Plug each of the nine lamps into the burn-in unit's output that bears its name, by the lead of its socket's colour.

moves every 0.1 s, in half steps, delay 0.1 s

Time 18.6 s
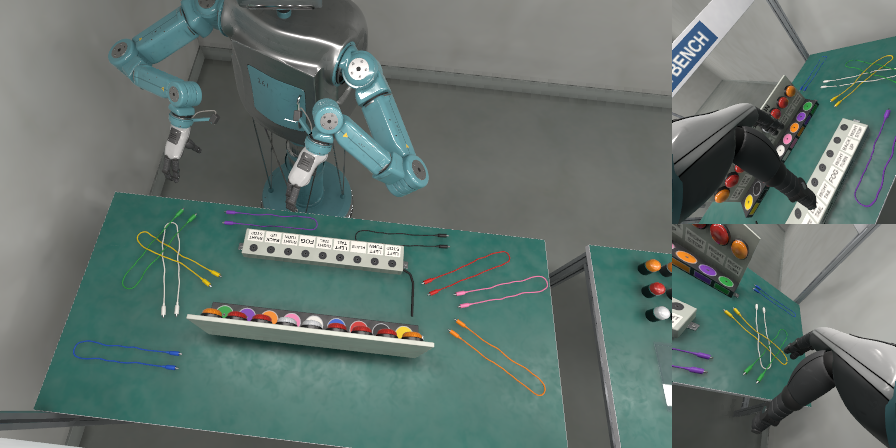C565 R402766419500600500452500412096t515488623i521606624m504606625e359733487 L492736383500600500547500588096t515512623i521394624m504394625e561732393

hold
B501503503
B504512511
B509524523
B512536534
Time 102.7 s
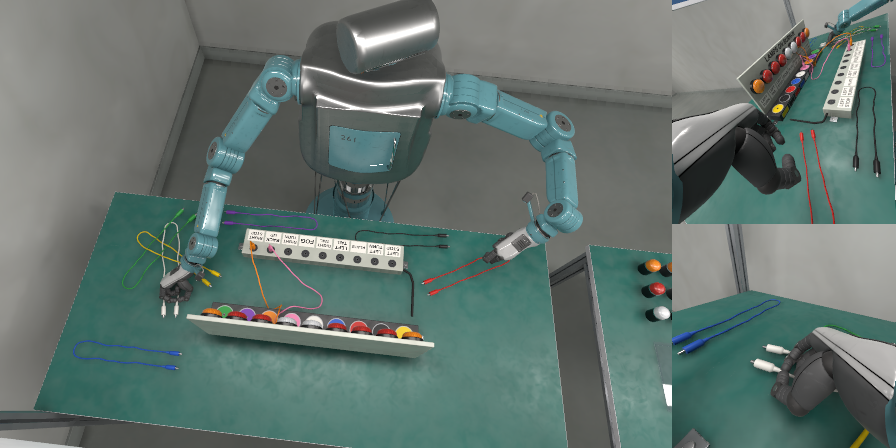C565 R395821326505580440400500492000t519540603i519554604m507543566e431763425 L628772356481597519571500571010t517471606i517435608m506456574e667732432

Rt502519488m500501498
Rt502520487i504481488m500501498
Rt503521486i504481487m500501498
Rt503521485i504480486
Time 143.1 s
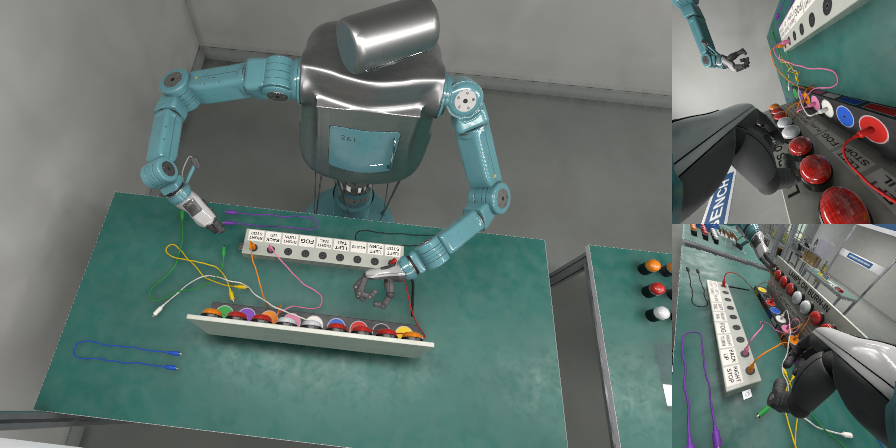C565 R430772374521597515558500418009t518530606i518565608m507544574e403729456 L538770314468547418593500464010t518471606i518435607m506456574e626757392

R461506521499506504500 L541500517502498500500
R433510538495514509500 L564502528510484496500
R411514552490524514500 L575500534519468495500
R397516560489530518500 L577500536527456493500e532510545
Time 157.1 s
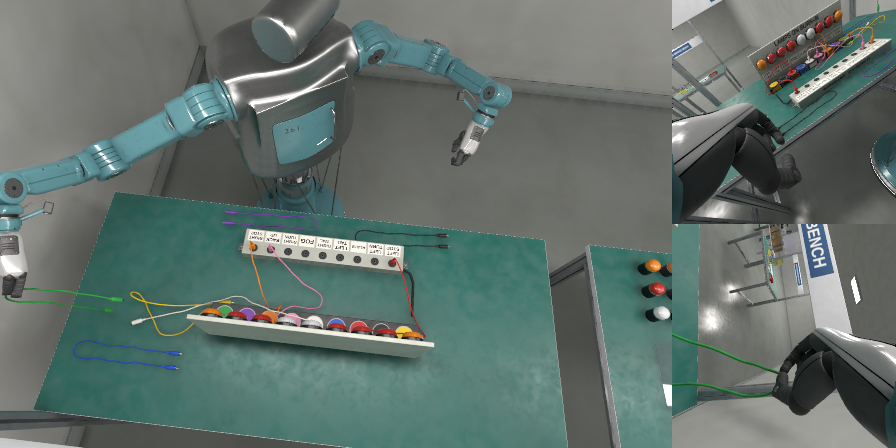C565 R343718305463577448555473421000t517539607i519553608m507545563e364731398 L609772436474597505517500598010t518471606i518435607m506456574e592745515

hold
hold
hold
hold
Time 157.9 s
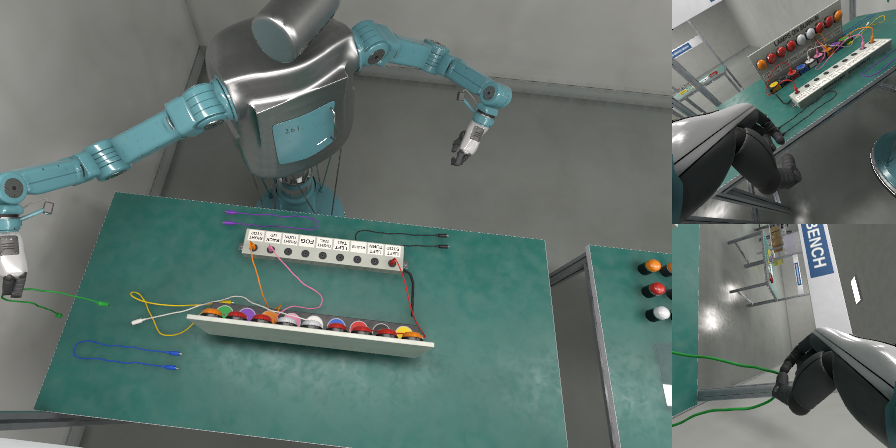C565 R343718305463577448555473421000t517539607i519553608m507545563e364731398 L609772436474597505517500598010t518471606i518435607m506456574e592745515

hold
hold
hold
hold
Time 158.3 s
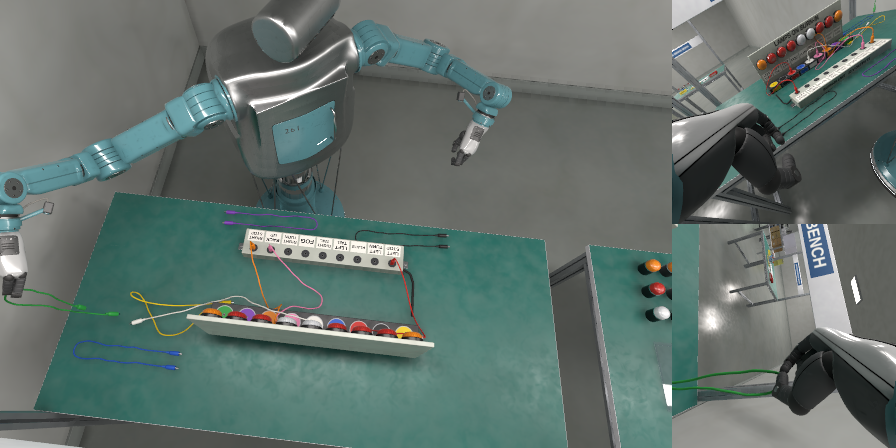C565 R343718305463577448555473421000t517539607i519553608m507545563e364731398 L609772436474597505517500598010t518471606i518435607m506456574e592745515

hold
hold
hold
hold
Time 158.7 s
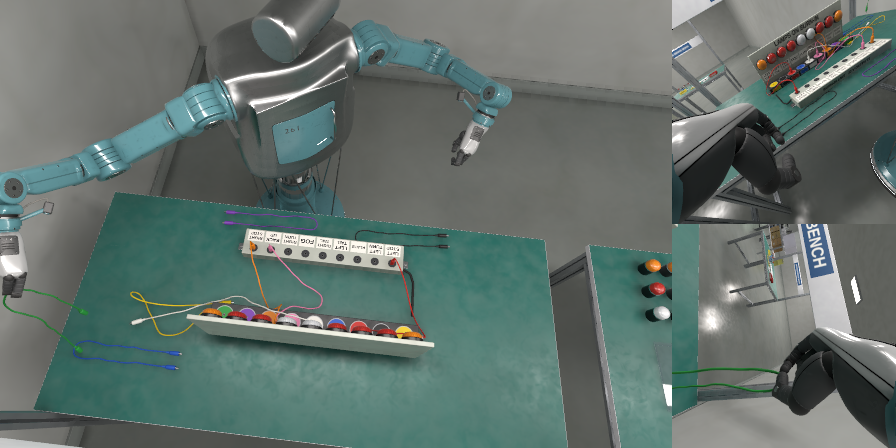C565 R343718305463577448555473421000t517539607i519553608m507545563e364731398 L609772436474597505517500598010t518471606i518435607m506456574e592745515

hold
hold
hold
hold
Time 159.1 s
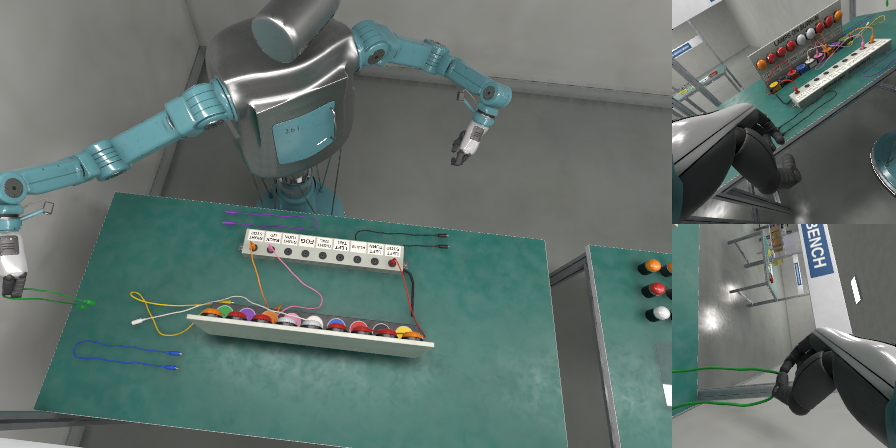C565 R343718305463577448555473421000t517539607i519553608m507545563e364731398 L609772436474597505517500598010t518471606i518435607m506456574e592745515

hold
hold
hold
hold
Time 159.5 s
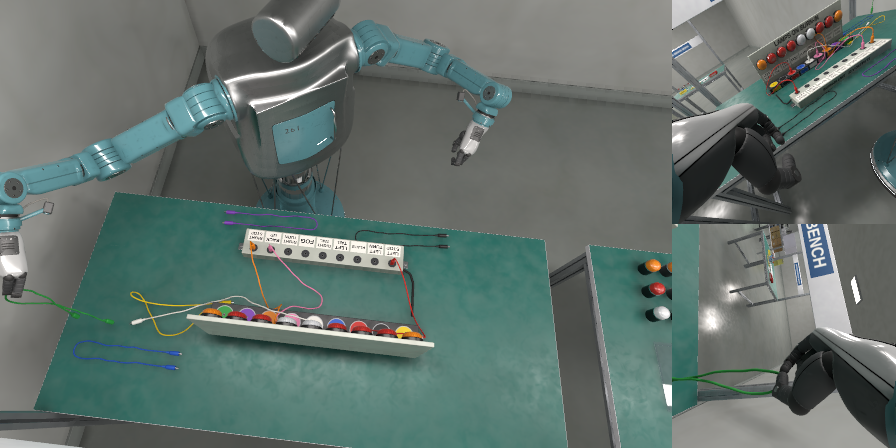C565 R343718305463577448555473421000t517539607i519553608m507545563e364731398 L609772436474597505517500598010t518471606i518435607m506456574e592745515

hold
hold
hold
hold
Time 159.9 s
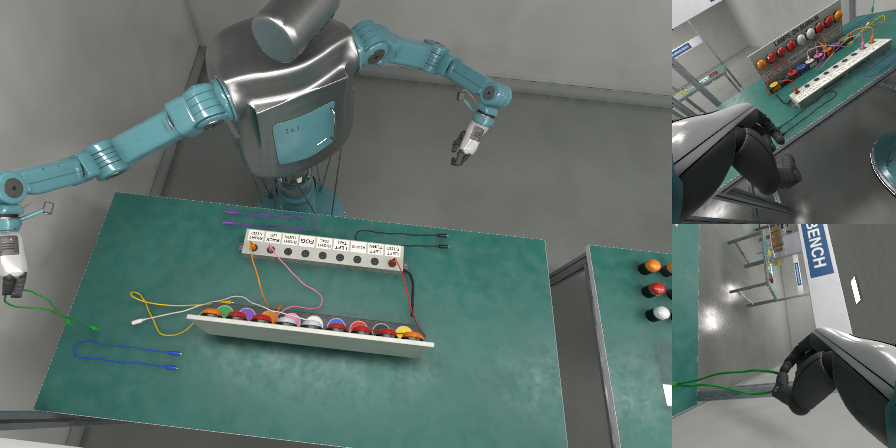C565 R343718305463577448555473421000t517539607i519553608m507545563e364731398 L609772436474597505517500598010t518471606i518435607m506456574e592745515

hold
hold
hold
hold
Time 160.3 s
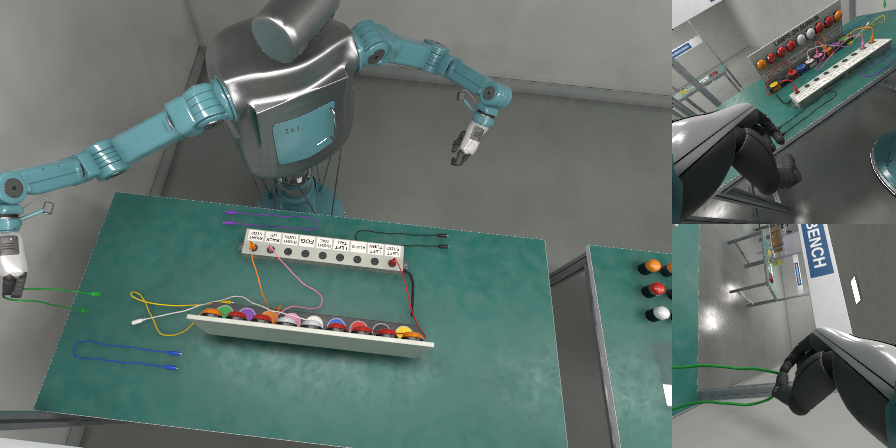C565 R343718305463577448555473421000t517539607i519553608m507545563e364731398 L609772436474597505517500598010t518471606i518435607m506456574e592745515

hold
hold
hold
hold
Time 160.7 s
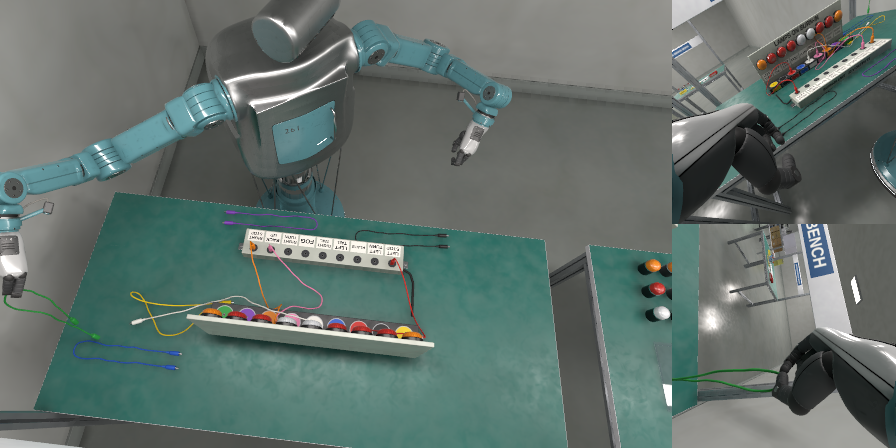C565 R343718305463577448555473421000t517539607i519553608m507545563e364731398 L609772436474597505517500598010t518471606i518435607m506456574e592745515

hold
hold
hold
hold
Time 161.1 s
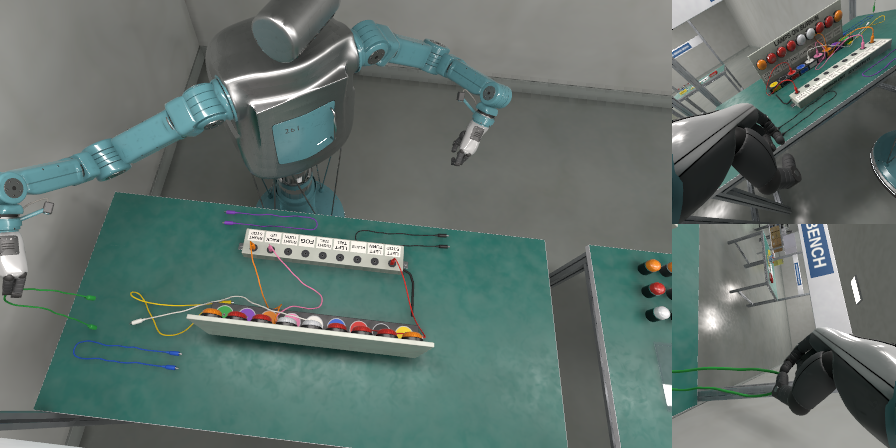C565 R343718305463577448555473421000t517539607i519553608m507545563e364731398 L609772436474597505517500598010t518471606i518435607m506456574e592745515

hold
hold
hold
hold
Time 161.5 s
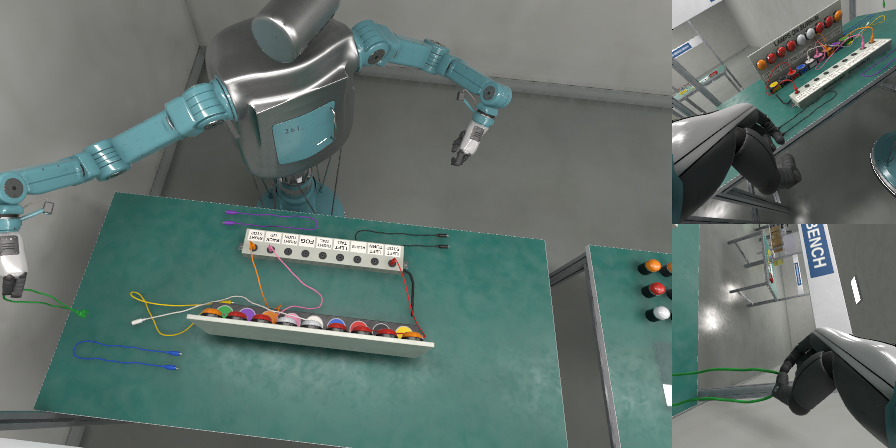C565 R343718305463577448555473421000t517539607i519553608m507545563e364731398 L609772436474597505517500598010t518471606i518435607m506456574e592745515

hold
hold
hold
hold
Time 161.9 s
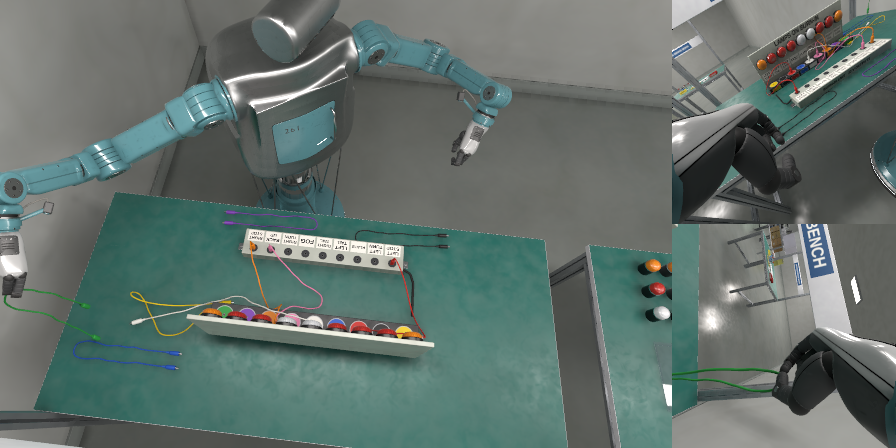C565 R343718305463577448555473421000t517539607i519553608m507545563e364731398 L609772436474597505517500598010t518471606i518435607m506456574e592745515

hold
hold
hold
hold
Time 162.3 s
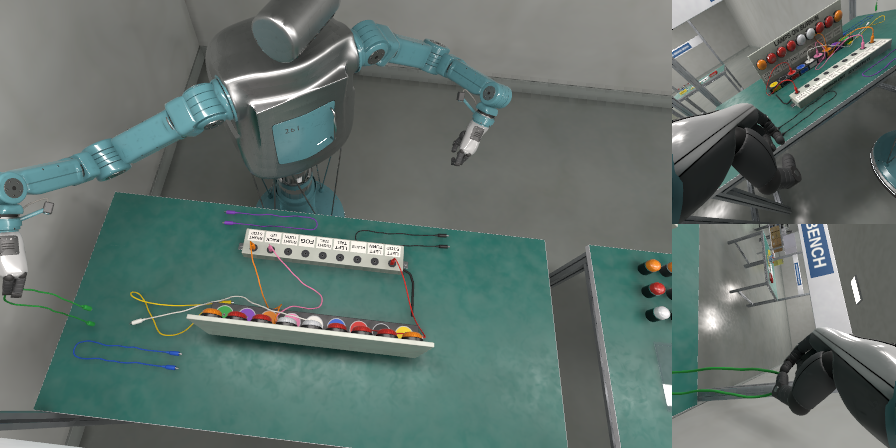C565 R343718305463577448555473421000t517539607i519553608m507545563e364731398 L609772436474597505517500598010t518471606i518435607m506456574e592745515

hold
hold
hold
hold
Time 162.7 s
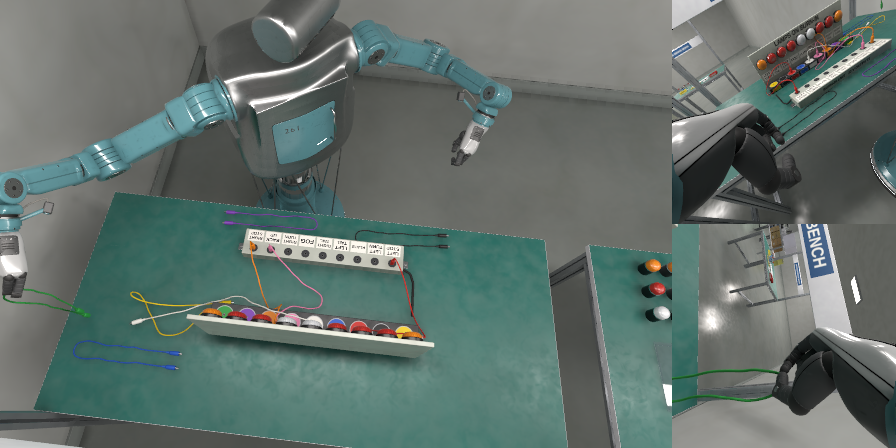C565 R343718305463577448555473421000t517539607i519553608m507545563e364731398 L609772436474597505517500598010t518471606i518435607m506456574e592745515

hold
hold
hold
hold
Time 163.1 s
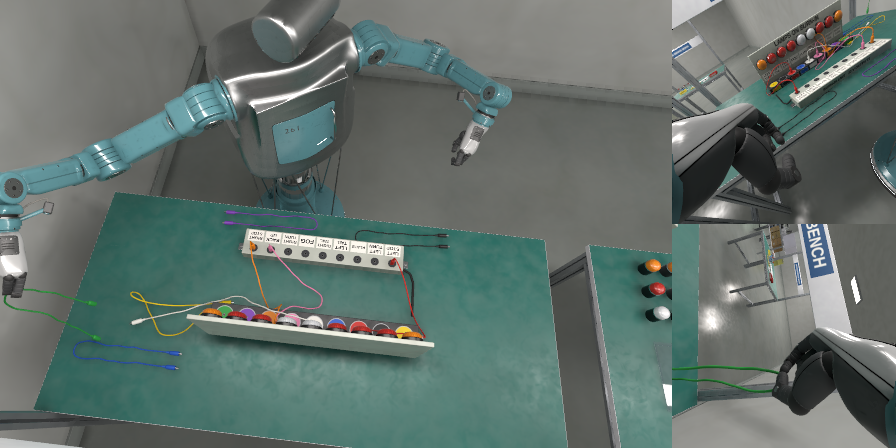C565 R343718305463577448555473421000t517539607i519553608m507545563e364731398 L609772436474597505517500598010t518471606i518435607m506456574e592745515

hold
hold
hold
hold
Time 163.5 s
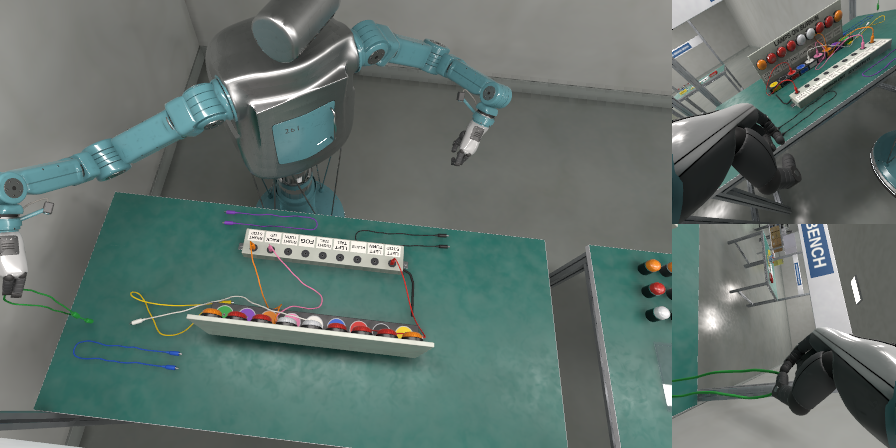C565 R343718305463577448555473421000t517539607i519553608m507545563e364731398 L609772436474597505517500598010t518471606i518435607m506456574e592745515

hold
R520492511500500498500
R543482523501498496500
R571476539507496491500
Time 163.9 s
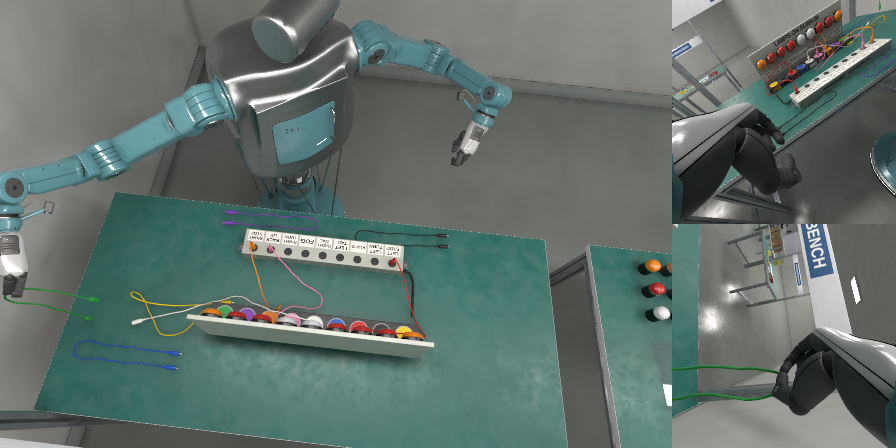C565 R345717306464578448555473421000t517539607i519553608m507545563e364732399 L609772436474597505517500598010t518471606i518435607m506456574e592745515

R594476549512494486500e497498507
R611482554517490481500e497498507
R617490557521488478500e498494500
R622498558522488476500e500498498
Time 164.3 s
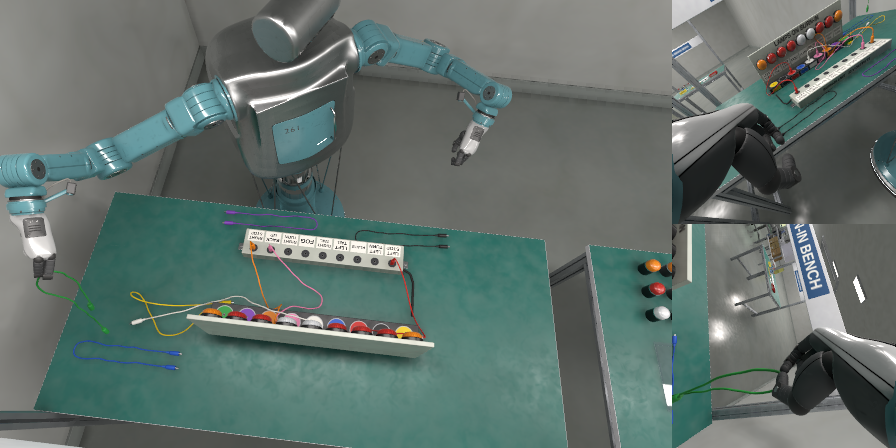C565 R366713317475585454556474421000t517539607i519553608m507545563e363733400 L609772436474597505517500598010t518471606i518435607m506456574e592745515

R622504558522488476500e501500496
R622514558520486476500e502508502
R620524559518486477500
R609544558515488481500
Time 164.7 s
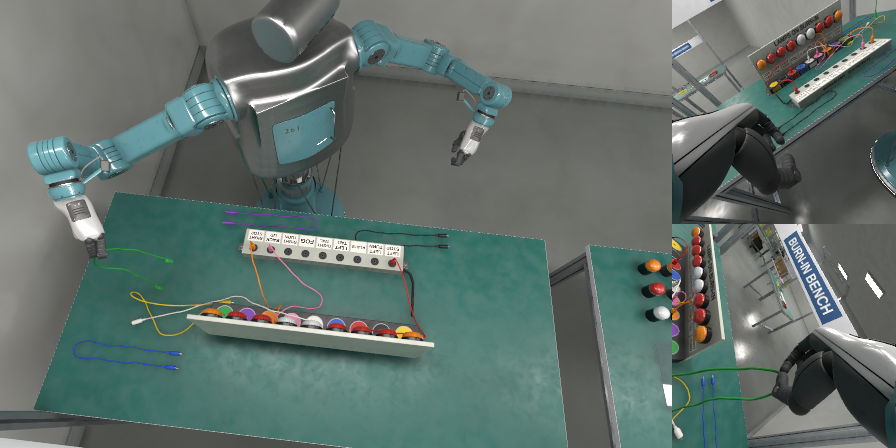C565 R391714329493593465559475423000t517539607i519553608m507545563e364734400 L609772436474597505517500598010t518471606i518435607m506456574e592745515

R595564559512488486500
R559592551508488488500
R519612541509488490500
R477618543510488496500
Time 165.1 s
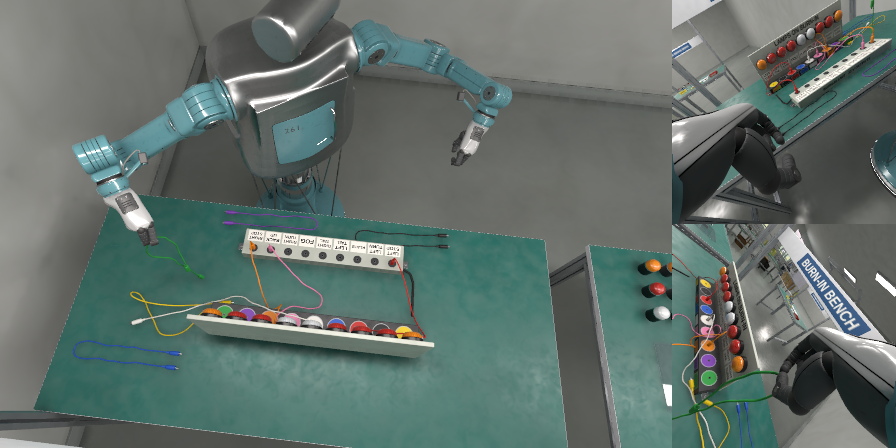C565 R408730341503596471562476426000t517539607i519553608m507545563e368748410 L609772436474597505517500598010t518471606i518435607m506456574e592745515

R450612549510490500500e537564599
R433600558511490502500
R424590566511490504500
R418580569511490504500
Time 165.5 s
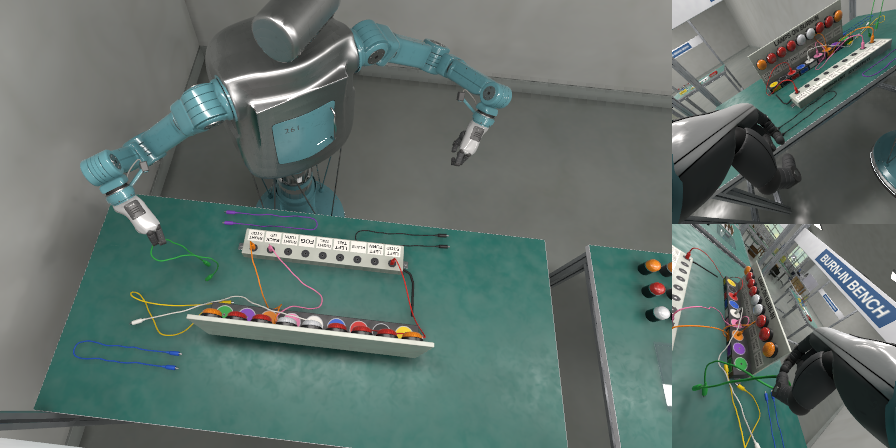C565 R397752352506597478568480429000t517539607i519553608m507545563e376759431 L609772436474597505517500598010t518471606i518435607m506456574e592745515

R417576571511492504500
R415574571511492506500
R413572574509492507500e504478572
R413572574509492507500e499470567
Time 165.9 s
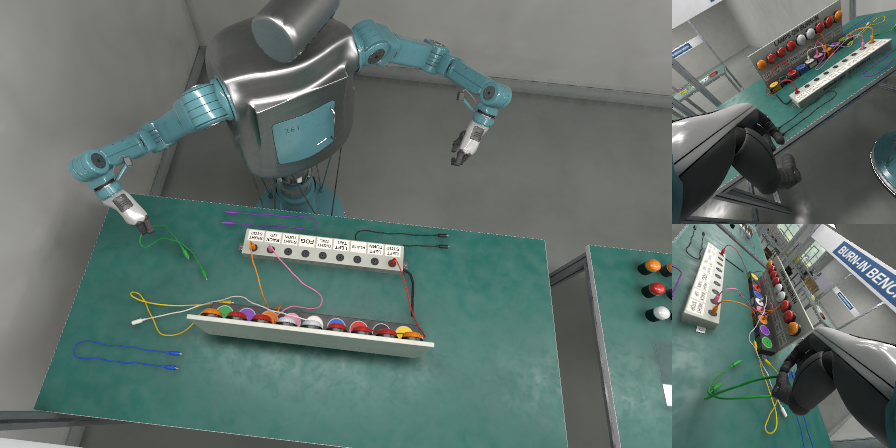C565 R380768367504599486573488432000t517539607i519553608m507545563e380759446 L609772436474597505517500598010t518471606i518435607m506456574e592745515

R413574572509494507500
R417576571509496507500
R417576571508496509500
R417576571504498510500
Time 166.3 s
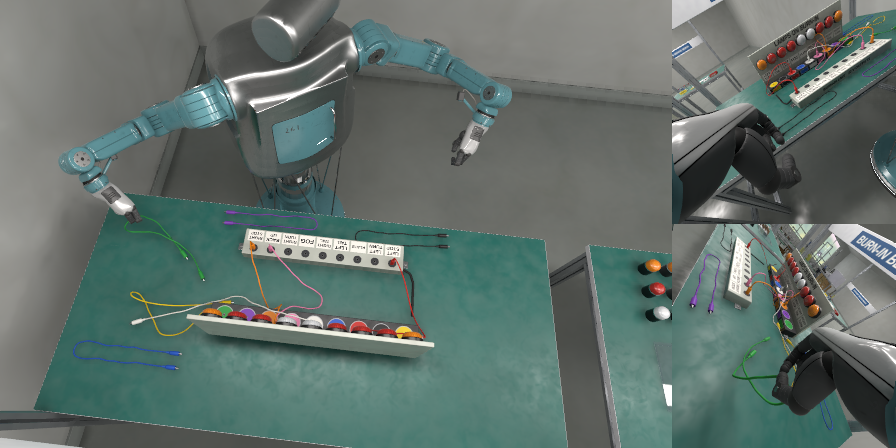C565 R362784383501600492576494435000t517539607i519553608m507545563e381755454 L609772436474597505517500598010t518471606i518435607m506456574e592745515

R417578571502500510500
R416580569501500508500
R418578567
R425572561501500504500
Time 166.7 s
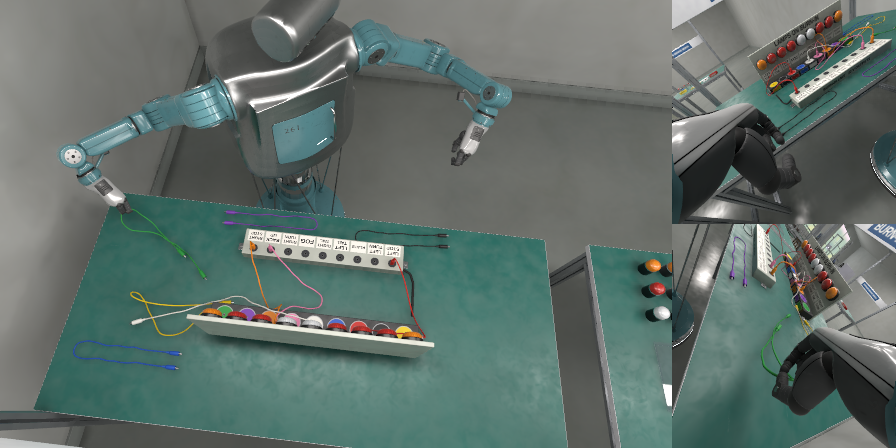C565 R344801397496600493576498435000t517539607i519553608m507545563e380753455 L609772436474597505517500598010t518471606i518435607m506456574e592745515

R436564554
R450550541
R465536530
R481520517
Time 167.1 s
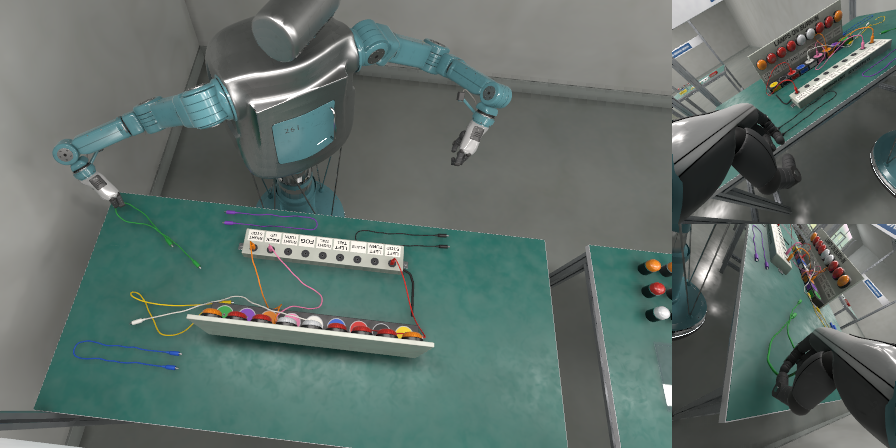C565 R332813408495600493576499435000t517539607i519553608m507545563e375751451 L609772436474597505517500598010t518471606i518435607m506456574e592745515

hold
hold
hold
hold
